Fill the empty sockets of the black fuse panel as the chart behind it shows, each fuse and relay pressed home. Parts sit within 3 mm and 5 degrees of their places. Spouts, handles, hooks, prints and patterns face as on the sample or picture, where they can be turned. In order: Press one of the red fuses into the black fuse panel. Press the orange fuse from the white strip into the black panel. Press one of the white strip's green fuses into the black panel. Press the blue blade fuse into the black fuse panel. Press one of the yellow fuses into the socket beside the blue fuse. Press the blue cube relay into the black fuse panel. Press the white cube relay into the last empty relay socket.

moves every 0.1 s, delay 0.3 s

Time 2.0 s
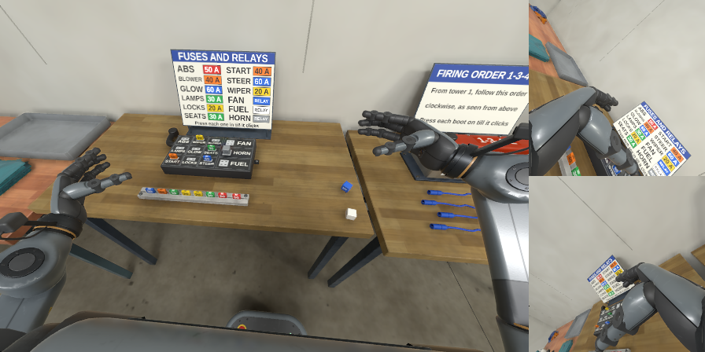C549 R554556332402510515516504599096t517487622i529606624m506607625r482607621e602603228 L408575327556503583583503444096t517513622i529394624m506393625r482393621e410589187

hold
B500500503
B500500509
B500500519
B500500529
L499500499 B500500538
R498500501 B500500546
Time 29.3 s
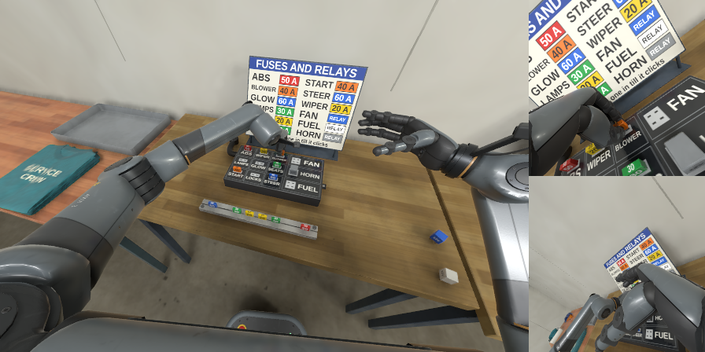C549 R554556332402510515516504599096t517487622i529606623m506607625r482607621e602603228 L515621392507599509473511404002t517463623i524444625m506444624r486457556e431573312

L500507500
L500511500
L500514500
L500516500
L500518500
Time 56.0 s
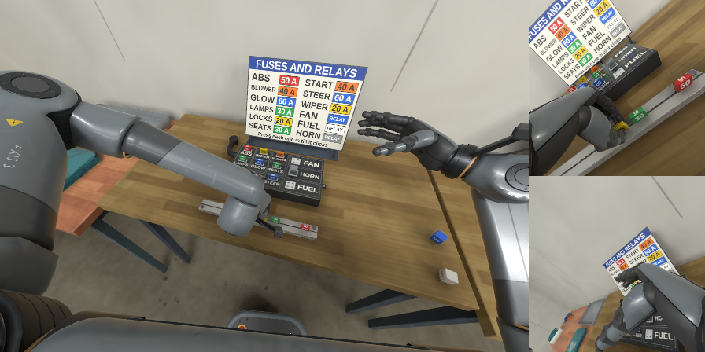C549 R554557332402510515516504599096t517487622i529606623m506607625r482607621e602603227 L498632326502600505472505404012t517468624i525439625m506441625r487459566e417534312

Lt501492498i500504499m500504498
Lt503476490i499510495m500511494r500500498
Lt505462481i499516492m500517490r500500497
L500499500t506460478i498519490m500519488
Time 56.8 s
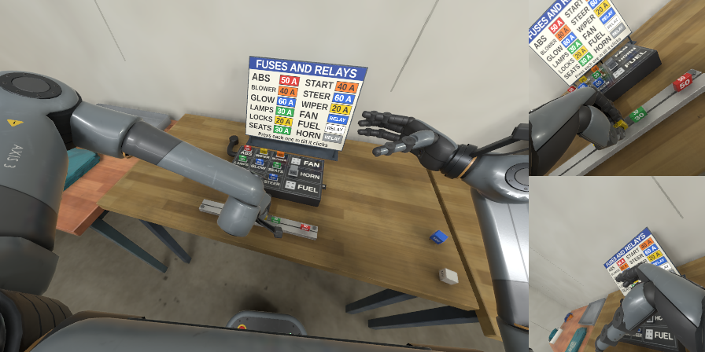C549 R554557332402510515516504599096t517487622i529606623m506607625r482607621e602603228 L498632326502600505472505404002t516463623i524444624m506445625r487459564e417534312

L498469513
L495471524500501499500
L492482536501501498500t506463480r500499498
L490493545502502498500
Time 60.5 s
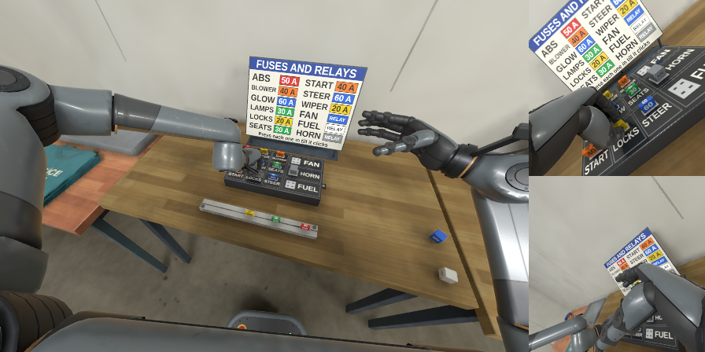C549 R554556332402510515516504599096t517487622i529606623m506607625r482607621e602603229 L491624368505599512466513407002t516463623i524444624m506445624r486458557e412530310

L500503500
L499499500
hold
L500499500
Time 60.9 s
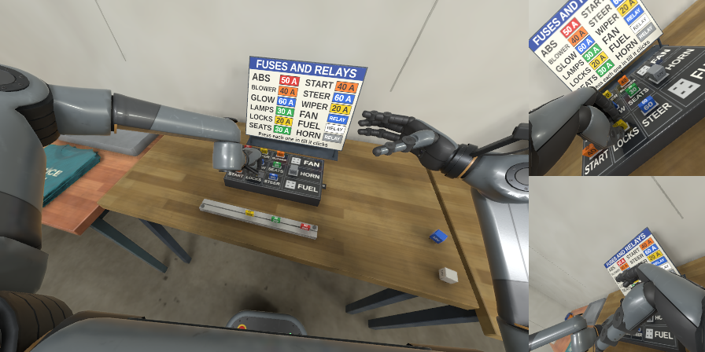C549 R554556332402510515516504599096t517487622i529606623m506607625r482607621e602603228 L491624367504599512466512407002t516463623i524444624m506445624r486458557e412530310

hold
hold
hold
Rr500499500
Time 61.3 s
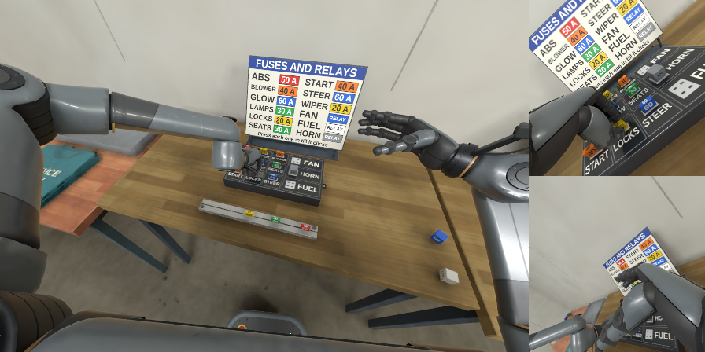C549 R554556332402510515516504599096t517487622i529606623m506607625r482607621e602603228 L491623366504599511466512407002t516463623i524444624m506445625r486458557e412529309

Rr502480501
Rr504449488
Rr505438458
Rr503458448
Rr501485461
hold
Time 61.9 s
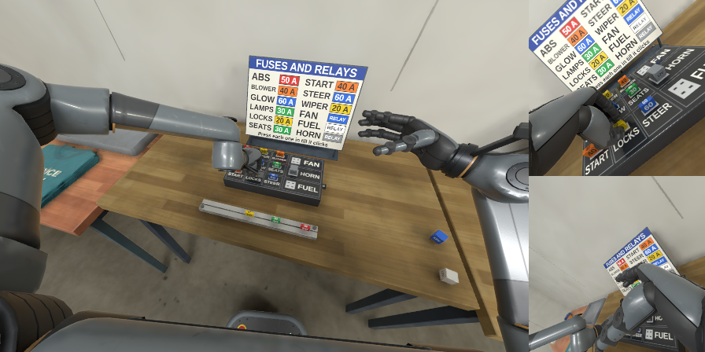C549 R554556332402510515516504599096t517487622i529606623m506607625r484582621e602603228 L491623366504599511466512407002t516463623i524444624m506445625r486458557e412529309

Rr500500495
R500500501t500503501i500498501m500497500 Lt504471487i499515494m500515492
R502502507499501498500t500508502i499492501m500492500 L499500500t501489496i500505498m500506497
R506505514497502495500t500512502i499489501m500488500r500500499 L499502500t500501500i500499500m500499500
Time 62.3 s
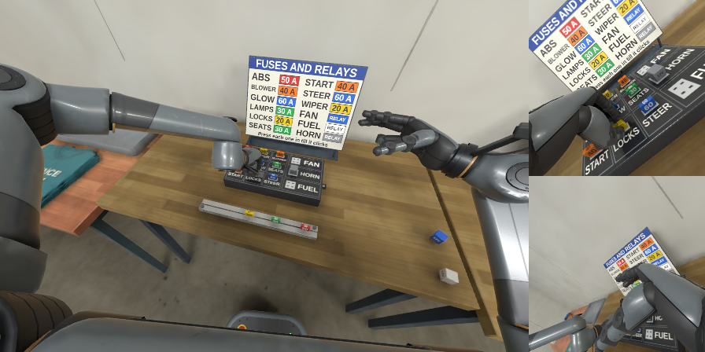C549 R554556332402510515516504599096t517487622i529606623m506607625r487540569e602603228 L491623366504599511466512407002t516463623i524444624m506445625r486458557e412529309

R515511518494505490500t500510501i499489500m500488500 Lt500501500i500499500
R524518519492507485500t500511500i499489500m500488500 L500500500t500501500i500498500m500498500
R533525511490508481500t500509500i499488500m500488500 L500493500t500502500i500498500m500498500
R539531502488510479500t500510500i499488500m500488500 L498482500t500505500i501495500m500493500r500501501
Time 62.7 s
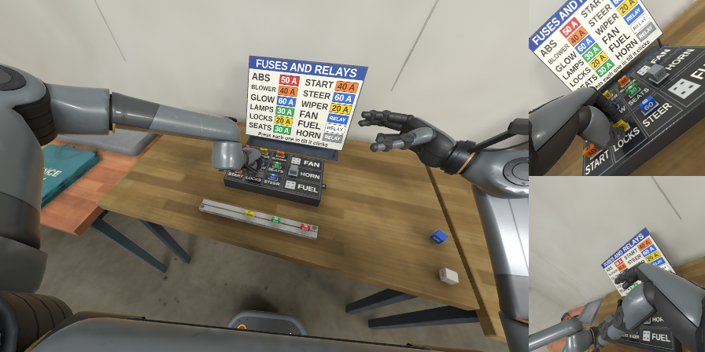C549 R556558335402513516517506598087t517495624i528598625m506599625r487540567e604601230 L491623367504599511466512407004t516464623i524442625m506444625r486458557e412530309

R541533492488510478500t500511500i499490500m500490500 L492470498503504498500t500510500i501492500m500490499r500501505
R542533486488510478500t500509500i500495500m500495500 L484463496506508495500t500508500r500502506
R540533483489509479500t500501500e509479476 L474466495509512491500t500504500r500501506
R537532481489509480500t501514498i499491499m500491498r500500498e505482477 L466473495511516488500r500501505
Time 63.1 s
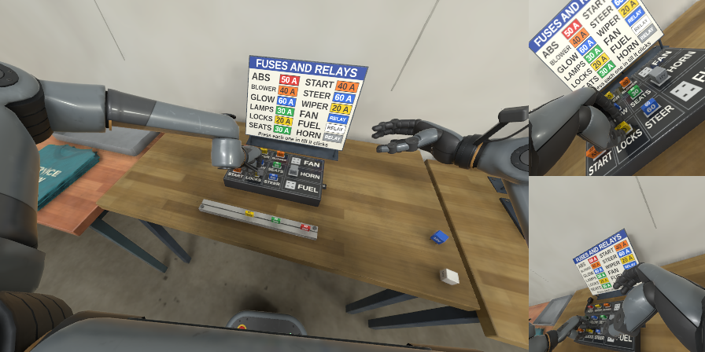C549 R569569340412541524532514594060t517507624i527583625m506584625r487540567e614590228 L490620366504599511466512407011t516467623i525439625m506441625r487458557e411527307

R537533480489509481500t500502500i500499500m500499500r500500501 L462476495513518487500
R538533479489509481500t500510498i500496499m500495499r500500499 L462476496513518487500
R538533477489508481500t499495500i500504500m500503501r500500501 L464477495513518487500
R538533476489508481500 L464476496513517487500
